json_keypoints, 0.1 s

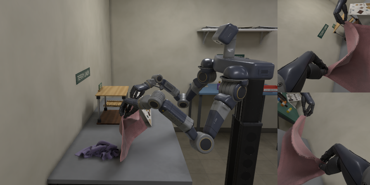R 585 -179 1102, 50 10 -86, 63 65 44, 2, tips 16 35 125, 22 53 126, 5 52 126, -13 48 122, -28 49 109. L 618 163 1116, 55 -15 -82, -47 76 -45, 0, tips 14 -42 125, 21 -48 125, 4 -54 127, -13 -47 121, -27 -49 109. Base. Camera 532 1223 1508, 1 -97 -24, -100 -1 0
{"right": {"points": [525.5, -190.6, 1205.7, 578.5, -186.0, 1097.6, 592.2, -171.9, 1107.1], "thumb": [16.0, 35.5, 124.5], "index": [22.1, 52.5, 126.3], "middle": [4.7, 52.1, 126.4], "ring": [-12.9, 47.7, 121.8], "little": [-27.8, 49.3, 109.3]}, "left": {"points": [552.8, 180.6, 1214.9, 613.7, 170.1, 1111.5, 623.1, 154.9, 1120.5], "thumb": [13.7, -41.7, 124.8], "index": [21.0, -47.9, 124.8], "middle": [3.8, -53.9, 126.7], "ring": [-12.7, -47.0, 121.5], "little": [-27.4, -48.6, 109.2]}, "base": [0.0, 0.0, 0.000]}

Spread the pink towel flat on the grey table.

{"right": {"points": [531.0, -199.7, 1246.0, 595.3, -189.6, 1144.7, 605.9, -175.9, 1154.8], "thumb": [17.0, 55.1, 116.9], "index": [20.3, 38.8, 121.0], "middle": [4.9, 44.5, 122.2], "ring": [-12.4, 46.5, 121.8], "little": [-27.7, 49.3, 109.3]}, "left": {"points": [544.2, 184.1, 1251.3, 611.8, 171.4, 1152.5, 620.9, 156.7, 1162.6], "thumb": [17.0, -62.4, 116.7], "index": [19.7, -38.2, 121.0], "middle": [3.9, -45.4, 122.9], "ring": [-12.7, -46.8, 121.4], "little": [-27.4, -48.5, 109.2]}, "base": [0.1, -0.1, 0.000]}
